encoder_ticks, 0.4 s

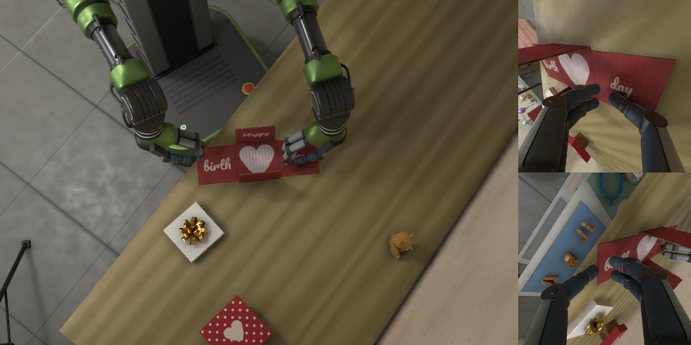R joints 2 -17 110 -11 -81 -64, 434 -195 31, 45 41 -79, 24 80 55, 15, tips 0 -16 146, 12 15 146, -12 15 147. L joints -15 16 72 -2 -72 -101, 567 3 24, -7 -61 -79, 51 66 -55, 12, tips 0 14 145, 12 -15 146, -12 -15 146. Torso joints 698. Base. Camera 820 -270 1281, -21 14 -97, 54 84 1
2072,1854,3295,1922,1125,1321,15,0,-16,146,12,15,146,-12,15,147,1872,2235,2862,2024,1230,904,12,0,14,145,12,-15,146,-12,-15,146,698,0,0,2048

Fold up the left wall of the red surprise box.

2085,1879,3274,1925,1123,1308,15,0,-16,146,12,16,147,-12,16,147,1871,2235,2857,2024,1231,903,18,0,21,147,12,-15,147,-12,-15,147,697,0,0,2048
